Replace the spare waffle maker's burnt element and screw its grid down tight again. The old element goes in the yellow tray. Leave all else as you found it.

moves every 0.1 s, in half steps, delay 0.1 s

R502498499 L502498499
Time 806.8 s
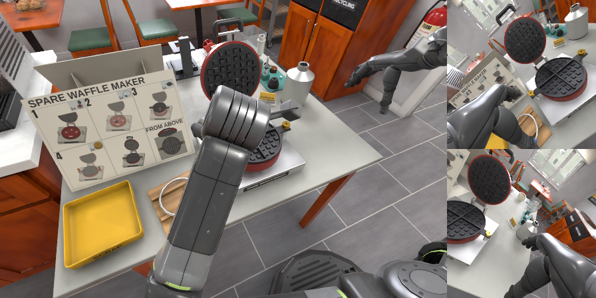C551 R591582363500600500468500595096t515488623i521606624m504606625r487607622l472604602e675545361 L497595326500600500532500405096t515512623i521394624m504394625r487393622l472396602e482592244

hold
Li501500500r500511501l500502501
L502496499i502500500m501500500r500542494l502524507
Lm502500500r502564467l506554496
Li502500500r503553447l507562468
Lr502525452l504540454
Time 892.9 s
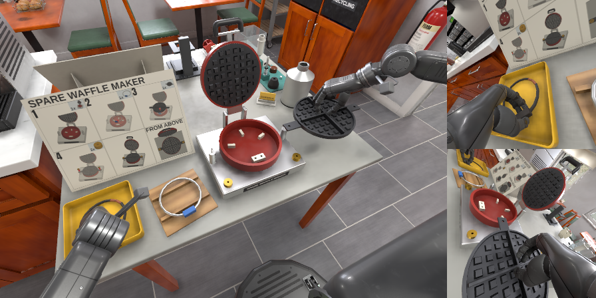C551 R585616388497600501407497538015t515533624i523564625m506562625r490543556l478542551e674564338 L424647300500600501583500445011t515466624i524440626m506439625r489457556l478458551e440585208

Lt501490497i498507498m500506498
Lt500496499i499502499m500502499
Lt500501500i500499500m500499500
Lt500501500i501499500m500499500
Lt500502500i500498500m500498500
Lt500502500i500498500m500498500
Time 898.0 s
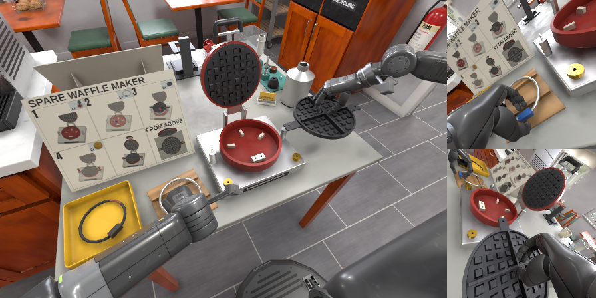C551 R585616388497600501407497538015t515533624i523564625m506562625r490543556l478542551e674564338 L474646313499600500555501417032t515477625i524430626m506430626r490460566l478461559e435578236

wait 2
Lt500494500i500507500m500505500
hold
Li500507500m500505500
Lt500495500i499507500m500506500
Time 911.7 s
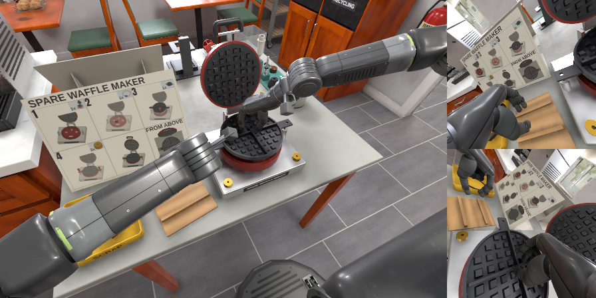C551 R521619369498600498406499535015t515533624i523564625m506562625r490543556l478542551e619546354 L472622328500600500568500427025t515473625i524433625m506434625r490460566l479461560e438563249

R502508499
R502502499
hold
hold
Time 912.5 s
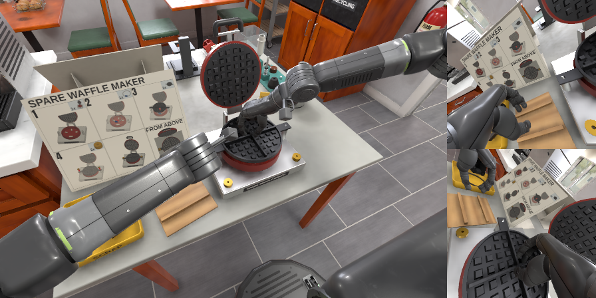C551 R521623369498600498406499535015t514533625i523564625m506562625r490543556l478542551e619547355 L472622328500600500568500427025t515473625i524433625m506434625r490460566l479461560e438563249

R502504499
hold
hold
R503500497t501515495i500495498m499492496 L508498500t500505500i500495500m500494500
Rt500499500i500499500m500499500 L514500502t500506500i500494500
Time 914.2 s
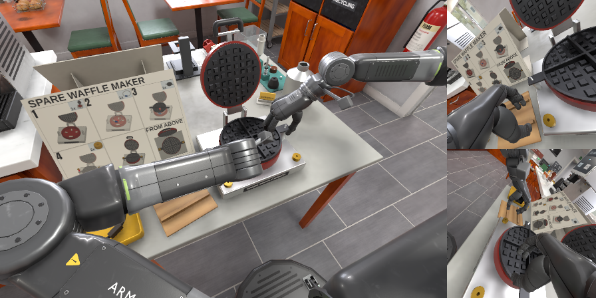C551 R545617363499600500403499477037t515520625i523573625m506573625r490541564l479539558e644562356 L493628331500600500568500427037t515479625i524427625m507427625r490460566l479461560e445561271

R568538479501452498500r500500502 L534508503
R547562486501476498500l500500501 L528508503
R525564492e515524498 L520506501e516494525
R514550495 L515502500
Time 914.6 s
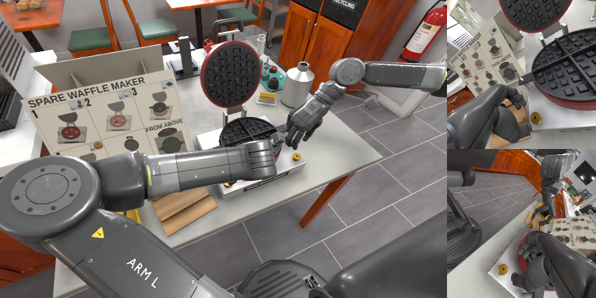C551 R559624359500600501416500446037t515520625i524573625m506573625r490541566l479539559e652570355 L500630333500600500568500427037t515479625i524427625m507427625r490460566l479461560e449561279

R505528495 L508500500
hold
L501498498
hold
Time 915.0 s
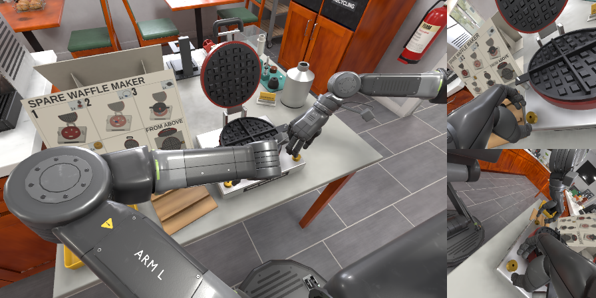C551 R561631359500600500416500446037t515520625i524573625m506573625r490541566l478539560e653573355 L502631333500600500568500427037t515479625i524427625m507427625r490460566l479461560e451560281

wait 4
R496498499
hold
hold
hold
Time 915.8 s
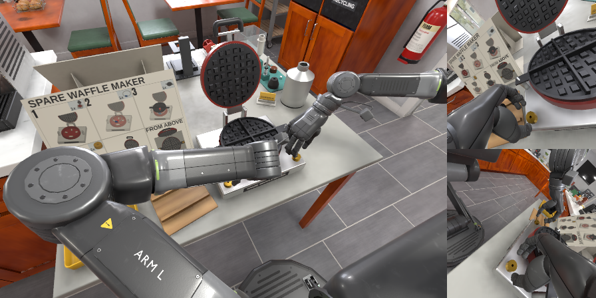C551 R561631359500600500416501446037t515520625i524573625m506573625r490541566l478539560e653573355 L502631333500600500568500427037t515479625i524427625m507427625r490460566l479461560e451560281

R499508496 L501510498
R499520496 L501522498
R499528498 L501528496
R499526498499498502500 L501524498500500500500
R501522498 L501524496
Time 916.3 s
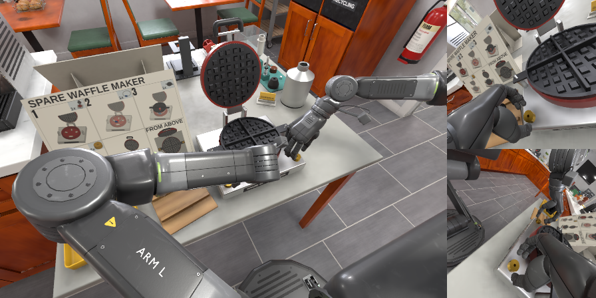C551 R560634359501600500416501446037t515520625i524573625m506573625r490541566l478539560e652574355 L502634333500600500568500427037t515479625i524427625m507427625r490460566l479461560e451562282

R501520498 L501522498
R501512498
hold
L501498498
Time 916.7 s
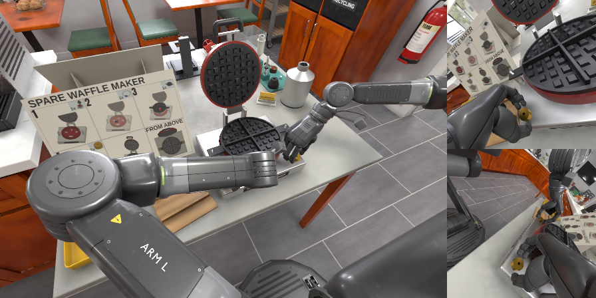C551 R560639359500600500417500445037t515520625i524573625m506573625r490541566l478539560e652577356 L502639333500600500568500427037t515479625i524427625m507427625r490460566l479461560e451565283

R501498498
hold
Rt500506500i500496500m500495500 Lt500494500i500504500m500505500
hold
Rt500506500i500495500 Li500504500m500505500
Rt500505500i500495500m500495500 Lt500495500i500505500m500505500
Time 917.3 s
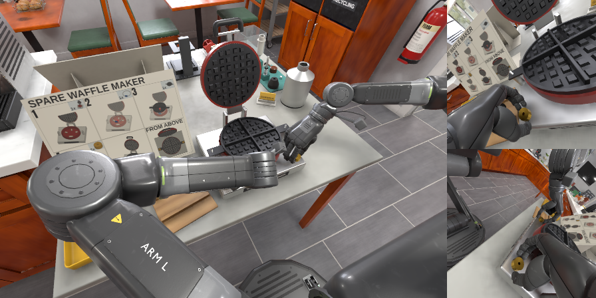C551 R560639359500600500417500445030t515524625i524570625m506569625r490541566l478539560e652577356 L502639333500600500568500427030t515475625i524430625m507430625r490460566l479461560e451565283

Rt500505500m500495500 Lt500495500m500505500
Rt500505500i500495500 Li500505500m500505500
Rt500500499i500501500m500495500 Lt500499500i499500500m500501500
Rt501504499i499498500m500499500 Lt500493498i499503499m500503498r500500499l500500499
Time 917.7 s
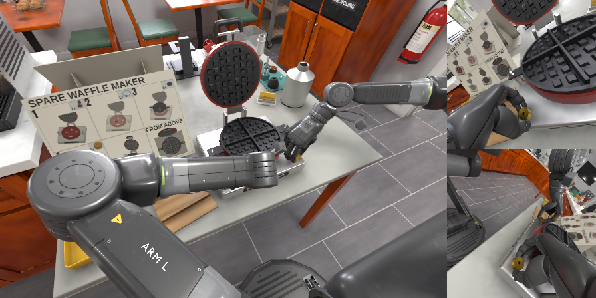C551 R560639359500600500417500445022t515528625i524566626m506565625r490541566l478539560e652577356 L502639333500600500568500427023t515472625i524434625m507435626r490460566l479461560e451565283

Rt501511497i499495499m500496499r500500498l500500498 Lt501486495i499506498m499506497r500500497l501500497
Rt501518495i499492498m500495497r500500497l501500497 Lt501482494i499508498m499508497
Rt501514496i499494498 Li499508498r500500497
Ri499493498r500500497l501501497 Li498509498m500509497r500500497l501500497
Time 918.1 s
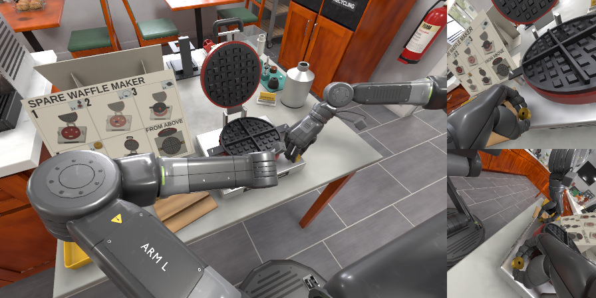C551 R560639359500600500417500445021t515529624i524566626m506564625r490541565l478539558e652577356 L502639333500600500568500427020t515470624i524434625m506435625r490460564l479461557e451565283

Rm500494498r500500497
Rt501512497l500500498 Lr500500497
Rr500500497l500500498 Lr500500497l500500498
R501496498 L501496498
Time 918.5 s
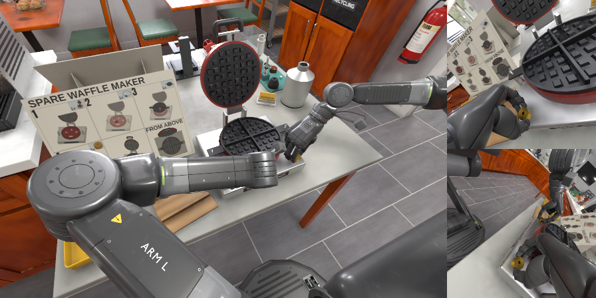C551 R560639359500600500417500445020t515530624i524566626m506564625r490541561l479540555e652577356 L502639333500600500568500427020t515470624i523434625m506436625r491460561l480461555e451565283

R501482498r500500497l500501498 L501486498
R500466500500498500500 L498472499500498500500r499499498l500499498
R497450505500478500500e480482507 L497458503500490500500
R495442511500456500500r500501498l500501498e457480515 L494450507500478500500e514468504
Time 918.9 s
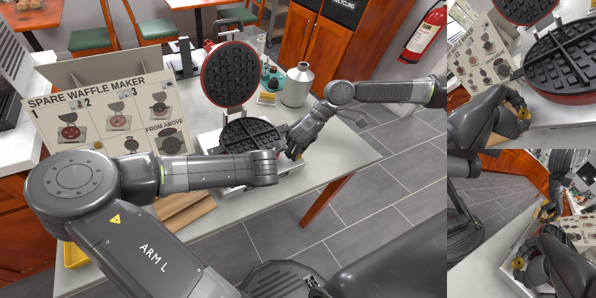C551 R560636359500600500417500445020t515529624i524566626m506564625r490541558l479540553e652576355 L502637333500600500568500427020t515470624i523434626m506436625r491460558l479461553e451564283

R492438516500442500500t502514497e441480520 L492440516500466500500
R492440521500438500500t502515496i499492498m499493497 L486432523500456500500r500498499l500499499
R491450527501438498500t502517495i499491497m499492497r499501499 L483438533500452500500
R489462534501438498500i499490497 L479454540500452500500
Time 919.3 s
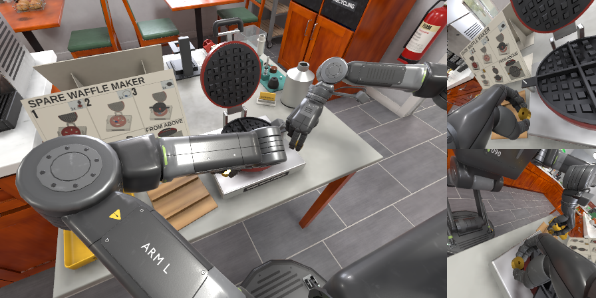C551 R559625362499600500441500419020t515530625i524566626m506564625r490541556l478541551e643572359 L501626336500600500582500443020t515470624i523434625m506436625r490459557l479460552e455557284

R484476543501436498500t502517495r499502499 L475476547500456500500
R482488551500436500500t502517495e397498512 L470490550499460502500e534488528
R481498555501438498500e391498506 L470498552499464502500e538482527
R481500557501440498500 L472498551500466500500e536486528
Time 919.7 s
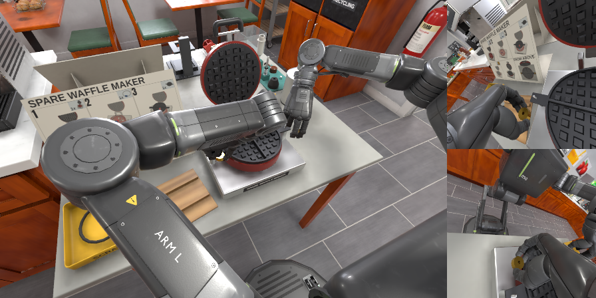C551 R556620371499600500481499402019t515530624i525566625m505562625r490543556l478542551e626572362 L496620345500600500596500471020t515470624i523434625m506436625r490458556l478459551e460555290

R482502551501446498500 L479500542500470500500
R486502544502454499500e408494488 L481500532500476500500
R493500525502472499500e441486489 L489498518
L497496505502496501500
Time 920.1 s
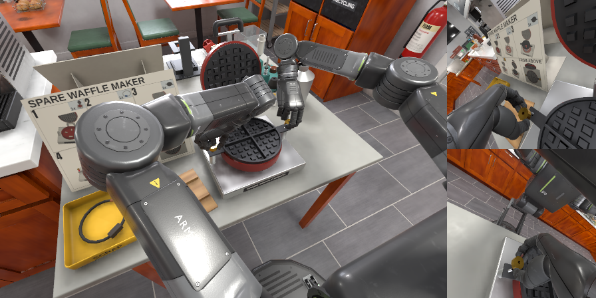C551 R553620381500600498518499402019t515530624i525566625m505562625r490543556l478542551e606572361 L491620354500600499600500492020t515470624i523434626m506436625r490458556l478459551e466554295

hold
hold
hold
L501498498
